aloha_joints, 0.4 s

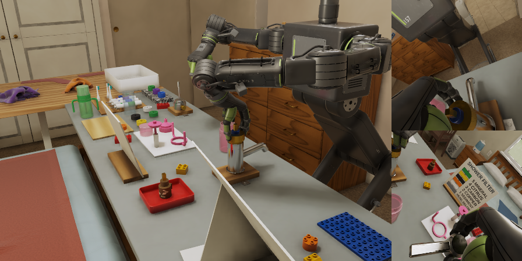R joints 91 76 -73 133 -100 72 -144, 395 -234 223, 1 0 -100, 92 40 1, 30, tips 16 23 124, 24 68 125, 6 68 125, -10 43 56, -22 42 50. L joints 93 23 -97 67 128 -102 -114, 463 116 141, 0 0 -100, 94 34 0, 45, tips 16 -16 124, 25 -76 125, 6 -77 125, -10 -43 56, -22 -42 51. Torso joints 380. Base. Camera 976 949 546, -39 -84 -37, -90 43 -4
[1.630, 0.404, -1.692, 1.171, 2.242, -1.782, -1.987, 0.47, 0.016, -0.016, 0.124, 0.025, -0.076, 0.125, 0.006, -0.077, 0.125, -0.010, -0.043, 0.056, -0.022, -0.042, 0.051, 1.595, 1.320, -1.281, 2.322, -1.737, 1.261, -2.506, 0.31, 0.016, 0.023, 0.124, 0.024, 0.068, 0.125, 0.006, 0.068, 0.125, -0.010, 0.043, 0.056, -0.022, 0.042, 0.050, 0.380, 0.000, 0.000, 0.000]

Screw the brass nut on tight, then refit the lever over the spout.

[1.690, 0.261, -1.820, 1.102, 2.177, -1.947, -2.438, 0.32, 0.016, -0.048, 0.116, 0.022, -0.058, 0.121, 0.006, -0.062, 0.121, -0.010, -0.043, 0.056, -0.022, -0.041, 0.052, 1.597, 1.318, -1.280, 2.321, -1.735, 1.263, -2.506, 0.16, 0.019, 0.051, 0.115, 0.021, 0.055, 0.122, 0.006, 0.054, 0.120, -0.010, 0.043, 0.056, -0.021, 0.041, 0.051, 0.379, 0.000, 0.000, 0.000]
